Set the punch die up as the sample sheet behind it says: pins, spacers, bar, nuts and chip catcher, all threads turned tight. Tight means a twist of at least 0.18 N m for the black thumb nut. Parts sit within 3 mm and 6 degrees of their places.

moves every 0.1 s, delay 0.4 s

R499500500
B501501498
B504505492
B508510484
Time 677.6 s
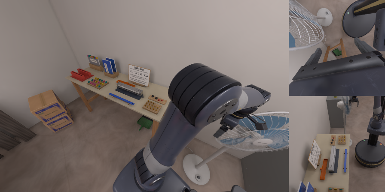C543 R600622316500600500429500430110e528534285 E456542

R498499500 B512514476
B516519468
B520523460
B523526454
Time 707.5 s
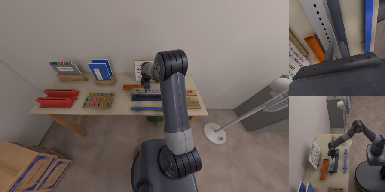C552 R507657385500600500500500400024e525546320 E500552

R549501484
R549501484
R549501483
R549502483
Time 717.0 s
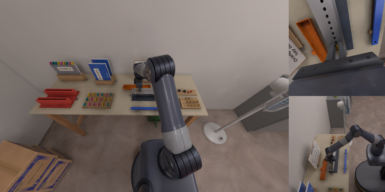C552 R488660392500600500500500400018e514556327 E500552

R503487499500500500506
R512486498
R523489496
R537493494
R547494493
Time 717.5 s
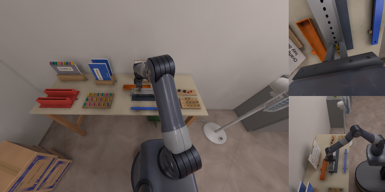C552 R488659392500600500500500400019e514555326 E500552

R551495492
R553495491
R553495491
R552495492
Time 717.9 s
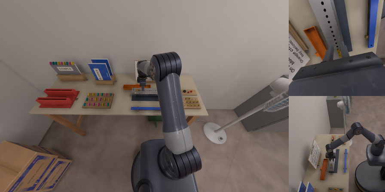C552 R500655391500600500499500400024e522550323 E500552

R551495492
R551495492
R548495492
R544497493
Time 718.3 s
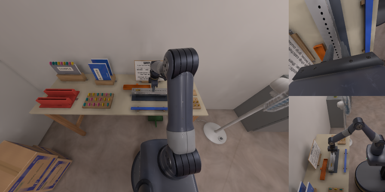C552 R523653387500600500500500400024e532545320 E500552

R535498494
R528499496
R533502495
R542506493
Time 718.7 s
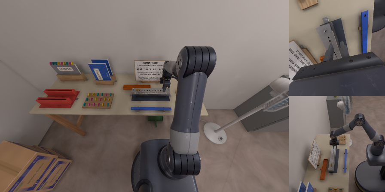C552 R544651385500600500500500400024e542543317 E500552

R548510492
R550511492
R551512492
R549512492
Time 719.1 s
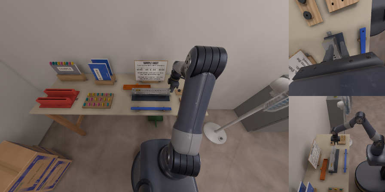C552 R559652383500600499500499400024e549543317 E500552

R541514493
R531514495
R518516497
R507515499
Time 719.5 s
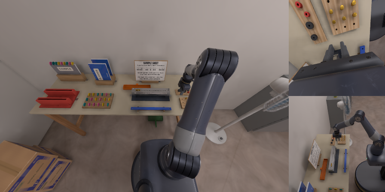C552 R580657380500600499500499400024e560547318 E500552

R501509499
hold
hold
hold
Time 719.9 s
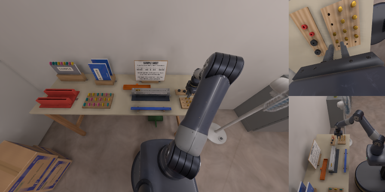C552 R591665380500600499500499400024e565553322 E500552

hold
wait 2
R499500499
R498500499
hold
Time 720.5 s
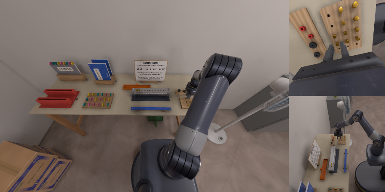C552 R592665378500600499500499400024e565552321 E500552

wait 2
R500505500501500500495
R500510500
R500512499500500500500
R501511499
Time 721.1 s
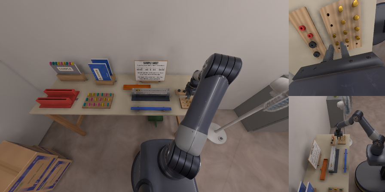C552 R591666378500600499500499400024e565552321 E500552

R500507499
R500502499
hold
R500499499500500500481
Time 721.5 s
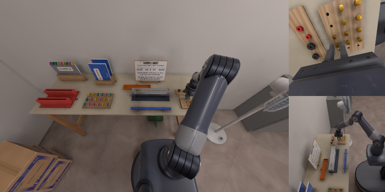C552 R591671378500600500500500400019e566554323 E500552

hold
hold
hold
R500498500
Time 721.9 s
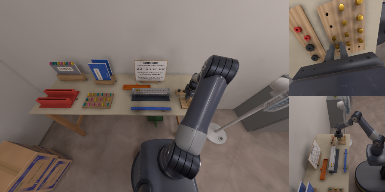C552 R591671378500600500500500400016e566555323 E500552

R500491500
R499483499
R494475500
R486472501
R472476503
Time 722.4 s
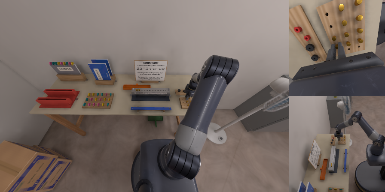C552 R591671378500600500500500400010e566554322 E500552

R460483505
R452487506
R450487507
R449489507
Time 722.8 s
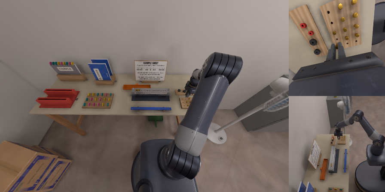C552 R587662381500600500500500400010e561549320 E500552

R448490507
R448493506
R448495507
R448496507
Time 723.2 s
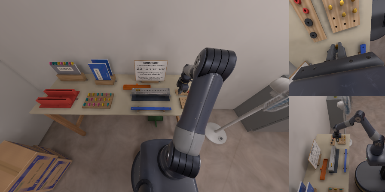C552 R566655382501600500500500400010e550544317 E500552

R448496507
R448496507
R448496507
R448497507
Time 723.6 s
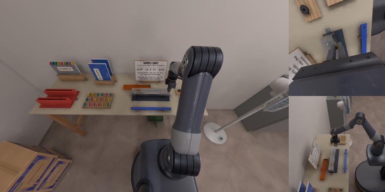C552 R544652385501600500500500400010e539543318 E500552

R447497506
R448496506
R450497506
R458499506
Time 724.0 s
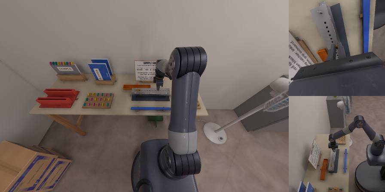C552 R521651388501600500499500400010e529545320 E500552

R468502504
R481507502
R493512500
R499508500
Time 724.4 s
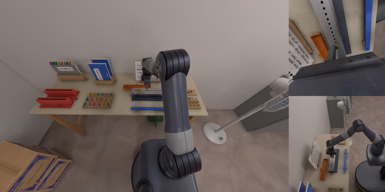C552 R499650391501600500500500400010e519549322 E500552

hold
R501499499
hold
hold
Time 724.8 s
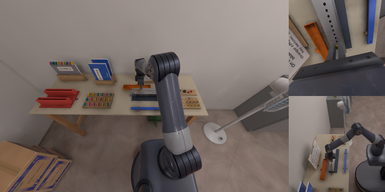C552 R491653392500600500500500400010e516552324 E500552

hold
hold
R502499499
hold
R502499499
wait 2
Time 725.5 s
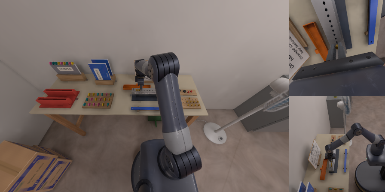C552 R491654392500600500500500400010e516552324 E500552

hold
R501500499
R501501499
R501502499
R501503499
R501504499
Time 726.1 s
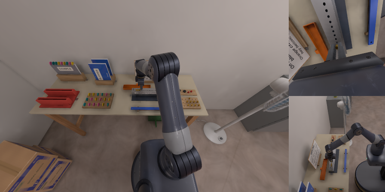C552 R492654392500600500500500400010e516552324 E500552

R500504500
R500504499
R501504499
R501504499
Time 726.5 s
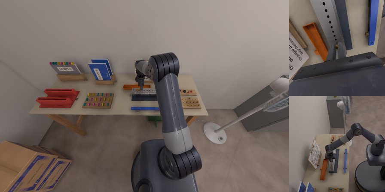C552 R492655392500600500500500400010e516553325 E500552

R501504499
R501504499
R501505499
R501505499
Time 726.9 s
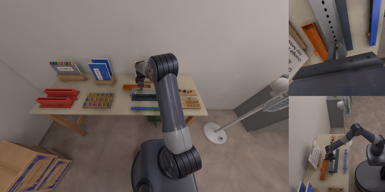C552 R492658392500600500500500400010e516554325 E500552

R501503499
R501501499
hold
hold
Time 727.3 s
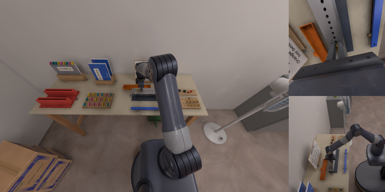C552 R492660392500600500500500400010e515555326 E500552

R500500499500500500510
R500500499500500500508
hold
hold
R501495499
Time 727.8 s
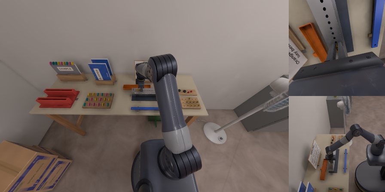C552 R492660392500600500500500400011e515555326 E500552

R501488499
R503485499500500500506
R507490498
R517495495
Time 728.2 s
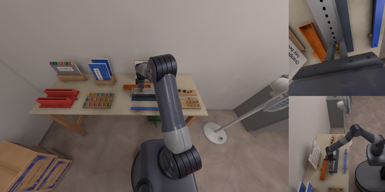C552 R492661392500600500500500400018e515555326 E500552

R531498492
R543499489
R550501488
R554501487
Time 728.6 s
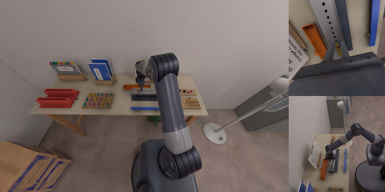C552 R494656392500600500500500400024e517552324 E500552

R554501487
R554502486
R554502486
R554501487
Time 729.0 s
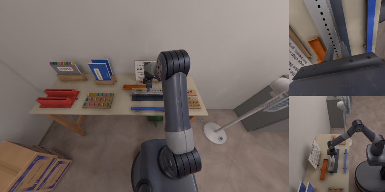C552 R512657387500600500500500400024e527547321 E500552

R554501487
R554502486
R554502486
R554502487
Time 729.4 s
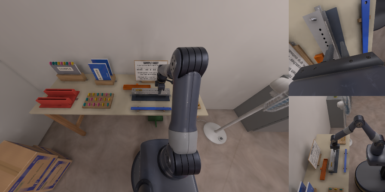C552 R536657382500600500500500400024e539544318 E500552

R553502487
R553502487
R554501487
R548503488
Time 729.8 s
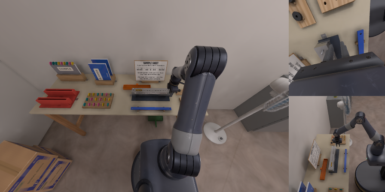C552 R559659377500600500500500400024e550543316 E500552

R539506490
R527510493
R513514496
R504513498
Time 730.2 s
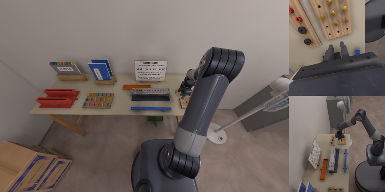C552 R582659372500600500500500400024e561544314 E500552

hold
hold
hold
hold
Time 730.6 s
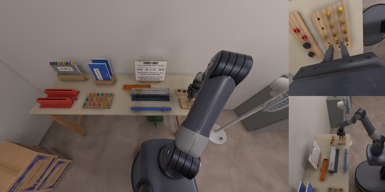C552 R591666371500600499500499400024e565549318 E500552

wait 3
R499500500
hold
R499500499
hold
hold
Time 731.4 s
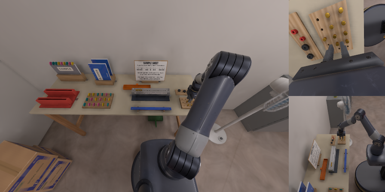C552 R592665369500600500500500400024e565548316 E500552

R500505500500500500495
R500510500
R500513499
R500511499
R500507499
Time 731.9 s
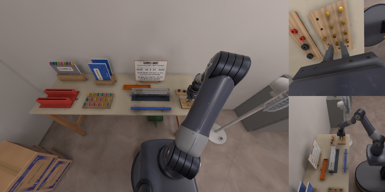C552 R591666369500600500500500400021e565548317 E500552

hold
hold
R500499499501500500481
hold
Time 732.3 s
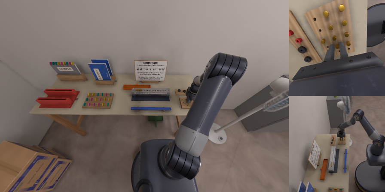C552 R591671369500600499500499400019e567550319 E500552

hold
hold
R499498500
R499491500
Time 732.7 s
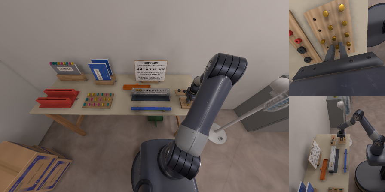C552 R591671369500600500500500400011e567550318 E500552

R499482500
R494475501
R486473503
R472480506
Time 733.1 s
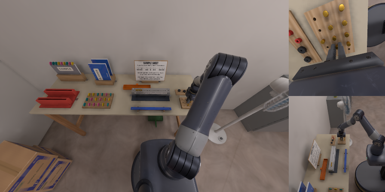C552 R591671371500600500500500400010e566551320 E500552

R459487510
R451491512
R449492513
R447492513
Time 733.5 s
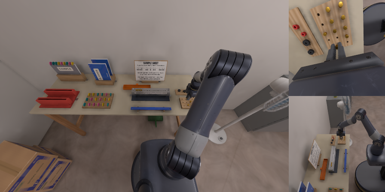C552 R585661373500600500500500400010e561546316 E500552

R448492513
R448492513
R448492513
R448492513
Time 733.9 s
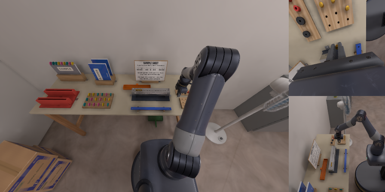C552 R563656376501600500500500400010e550542315 E500552

R448493513
R449494513
R448494513
R448494513
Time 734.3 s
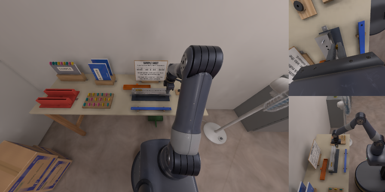C552 R540653382501600500500500400010e539542316 E500552

R450494512
R457496510
R467501508
R481507505
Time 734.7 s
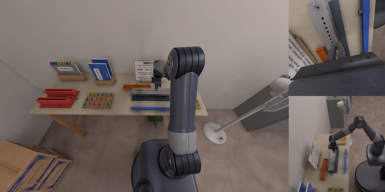C552 R517651388501600500500500400010e529545319 E500552

R493511501
R499508500
R500503499
hold
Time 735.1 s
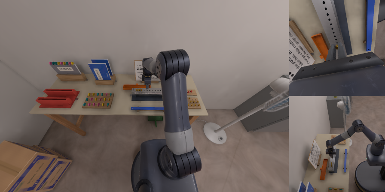C552 R503651392501600500500500400010e522549323 E500552

hold
hold
hold
hold
R502498499
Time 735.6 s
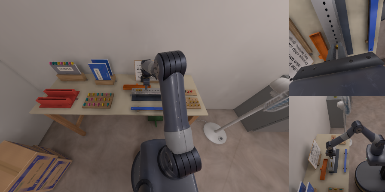C552 R502654392500600500500500400010e521550323 E500552

hold
R502499499
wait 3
R501501499
R501502499
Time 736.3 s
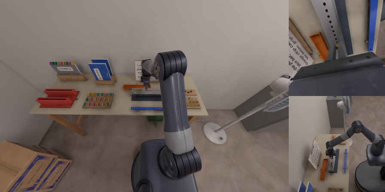C552 R503654392500600500500500400010e521550323 E500552

R501502499
R500503500
R500504500
R501504499
R501504499
